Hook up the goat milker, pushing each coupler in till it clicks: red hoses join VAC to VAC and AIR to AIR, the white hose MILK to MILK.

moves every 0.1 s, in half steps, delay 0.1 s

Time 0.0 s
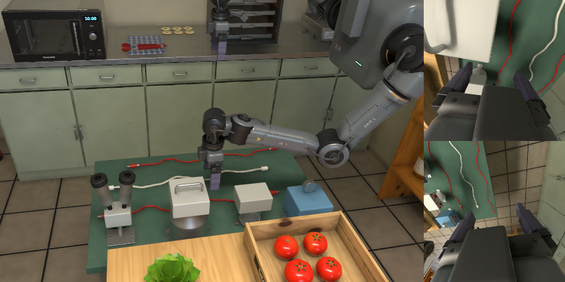C535 R515632579500600500479500598094e560542634 L513699477500600500479500598094e602659471

hold
R500496500 L500496500
R500484500e500484500 L500484500e500484500
R500470500e500468500 L500470500e500468500
R498456500e500458500 L498456500e500458500
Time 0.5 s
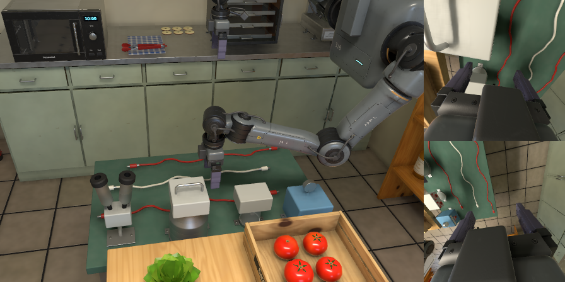C535 R515629579500600500479500598094e560540634 L513697477500600500479500598094e602658471

R500448500e502454500 L500450500e498458500
R500450500e502454500 L500450500e498458500
R500458500e500458500 L500458500e500458500
R500460500e500458500 L500460500e500458500
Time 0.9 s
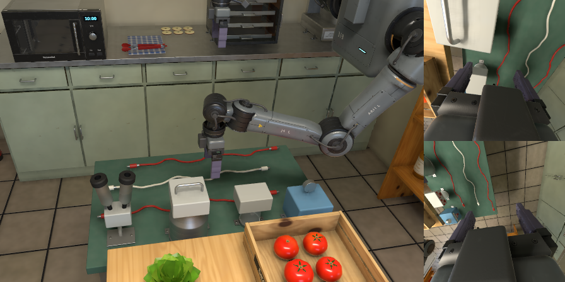C535 R515619579500600500479500598094e560531634 L513686477500600500479500598094e601649471

R500462500e500460500 L500460500e500460500
R500462500e500462500 L500460500e500460500
R502460500e500462500 L500462500e500460500
R500460500e500460500 L500460500e500460500
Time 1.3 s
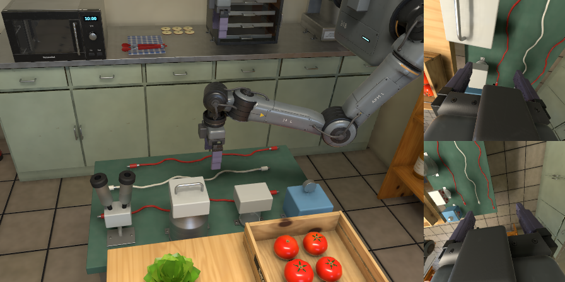C535 R515610579500600500479500598094e560522634 L513677477500600500479500598094e601640471

R500466500e498462500 L500466500e502460500
R500478500e496470500 L500480500e502466500
L502494500
hold
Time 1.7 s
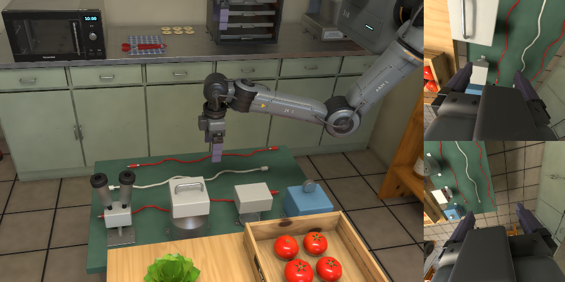C535 R515604579500600500479500598094e560514634 L513671477500600500479500598094e602631471

hold
hold
hold
R500500500 B500499501
B501496505
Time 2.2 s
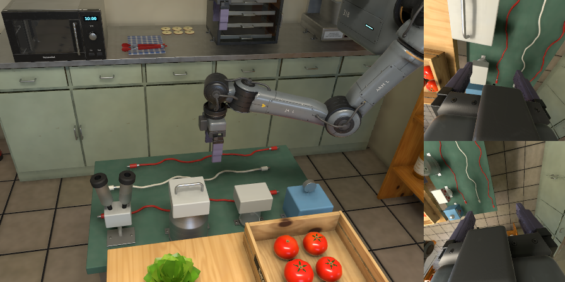C535 R515604579500600500479500598094e560514634 L513671477500600500479500598094e602631471

B502492511
B503486518
B505481525
B506476532
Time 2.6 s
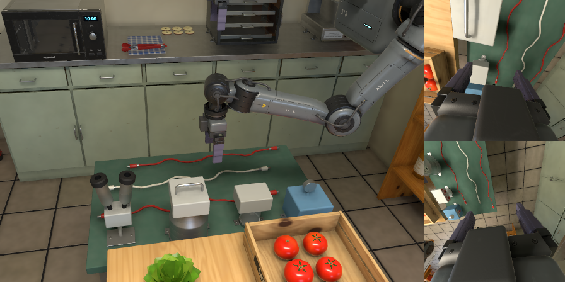C535 R512604578500600500476500597094e555514635 L513671476500600500476500597094e602631473

B507471538
B509467544
B510463550
B511459555
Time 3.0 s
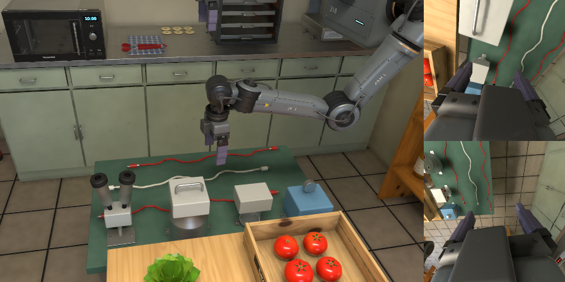C535 R502604574500600500465500594094e538514636 L514671473500600500465500594094e603631481

B512455560
B514452564
B515450568
B516447572
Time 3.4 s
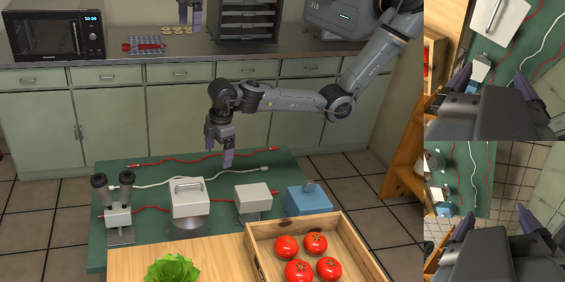C535 R486604566500600500449500586094e511514633 L517671469500600500449500586094e603631492

B517444576
B517442578
B518440580
B518439582
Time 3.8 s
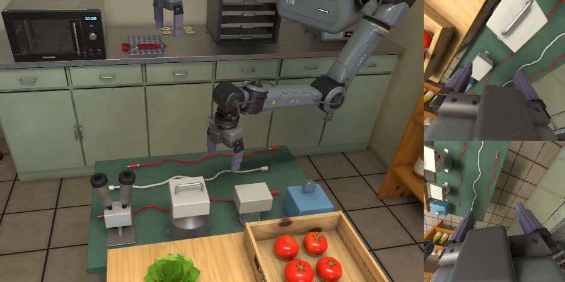C535 R469604551500600500430500572094e478514622 L521671464500600500430500572094e600631507

B519439583
B519439583
B519439583
B518439583
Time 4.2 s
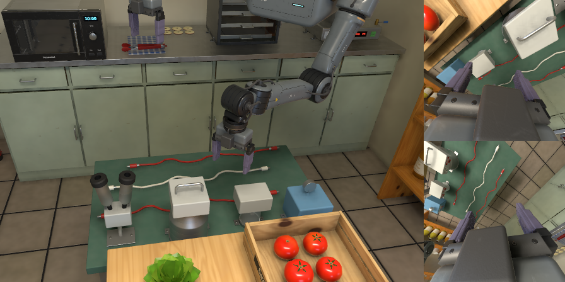C535 R455604532500600500415500552094e445514602 L527671460500600500414500552094e593631521

B518440581
B518441579
B517442577
B516445575
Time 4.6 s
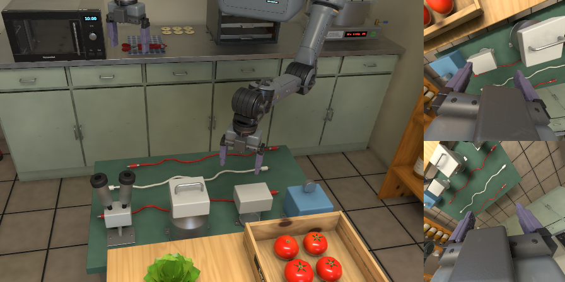C535 R446604509500600500404500529094e419514575 L534671458500600500404500529094e582631533

B515447572
B515450568
B514453563
B512457558
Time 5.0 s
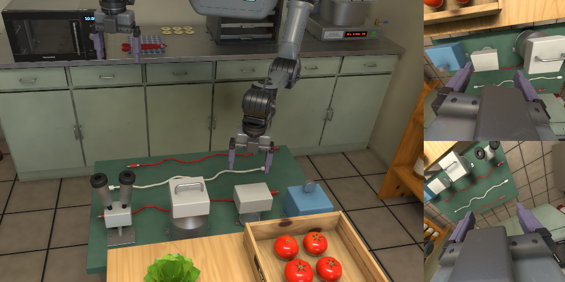C535 R443604488500600500400500507094e402514546 L540671458500600500400500507094e570631542

L502500499 B510460553
B509464548
B509469542
B507473536
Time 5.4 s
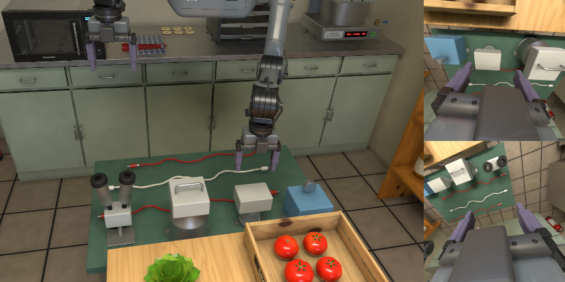C535 R444604472500600500400500490094e394514522 L544671458500600500400500490094e560631546

B506477530
B504482524
B503488517
B502493510
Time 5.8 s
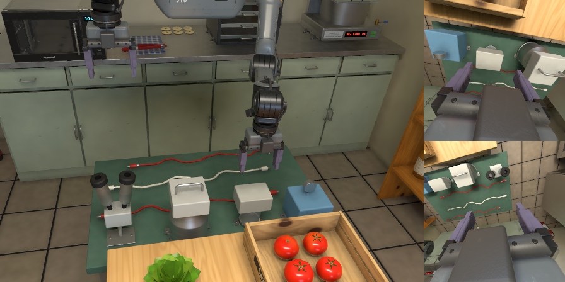C535 R446604462500600500402500481094e391514508 L547671458500600500402500481094e554631547

hold
hold
hold
hold
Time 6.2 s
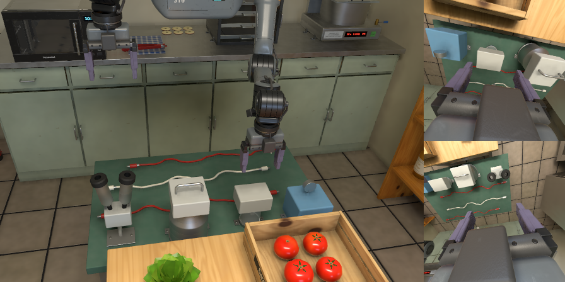C535 R446604461500600500402500479094e390514505 L548671459500600500402500479094e554631548

L502498500498498500500
R496504502500502496500 L508484497489490495500
R492512503501502492500 L516466498479480492500
R485522506502504484500 L523450503467468490500
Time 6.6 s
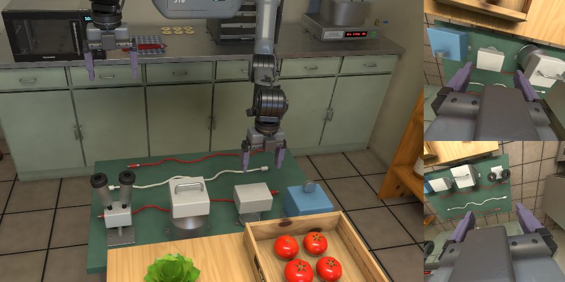C535 R446604461501600500402501480094e389514506 L549670458502600497403501476094e555632549

R475532509501508476500 L528442515456458487500
R459550515498516466500 L526448547456454487500
R450566520497522456500 L523458576461454490500
R450576522495526452500 L517480593473460493500
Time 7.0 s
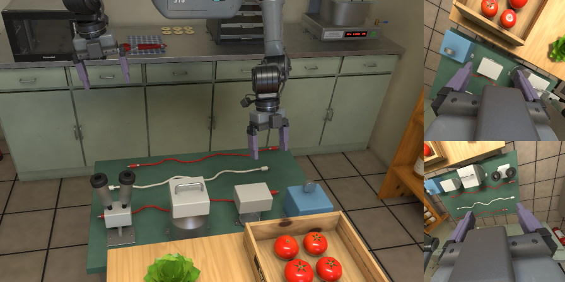C535 R440611463519598499403519486094e374526513 L554658463516594470414498449094e571636561

R454576519491528457500 L509504594487470493500
R456576519492530461500 L506520592495474493500
R460582519490534465500 L504534592497476492500
R464590518488538469460e489658634 L506544590497478494460
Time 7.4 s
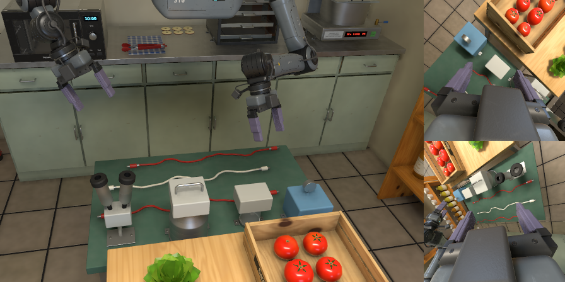C535 R430628467549586487414550504094e354557537 L556657483529588463430494429094e596629570

R466600520487544475460e511640636 L505560582498478496460
R470610520490548481460e527612628 L506578574496476498460
R474620519493550491500e534586603 L509592557494476501500
R480626518498548502460 L511604541491476505460
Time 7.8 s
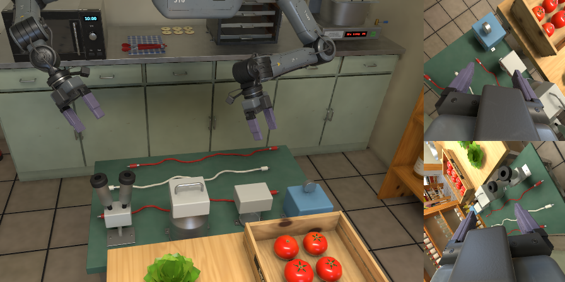C535 R422650471557573463430567524080e355586565 L557670501539586466443493418080e609621573

R486626516503544512500 L513610525489478511500
R489628511510544517500 L516614514488480515500
R493632511517542522500 L517612508488480519500
R495632509521540526500 L519606504489482523500
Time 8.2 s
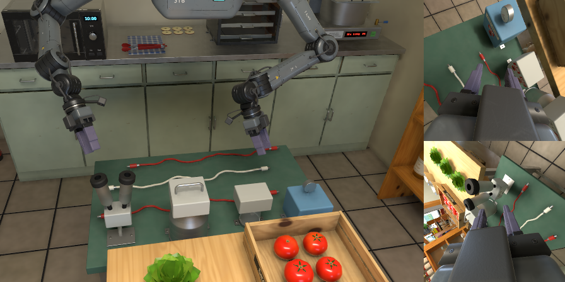C535 R419678475537577448438562549040e364602577 L560694508539586466458483411044e610621574

R498632502527542527500 L520600502495476523500e458538571
R504630500531542529500 L528592499502470522500
R507616489534540530500 L531576490512462519500
R510600485535538528500 L531562490520456516500
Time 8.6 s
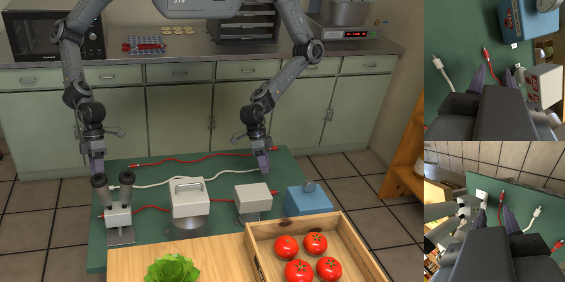C535 R419708476505591458448538577040e380621571 L565717508531590469479474406040e600629588

R510576479533534522500 L527544489523454511500
R509556477528528519500 L523530493527458509500
R508538479522522516500 L514518498523468507500
R506520481515516510500 L506508501517476506500
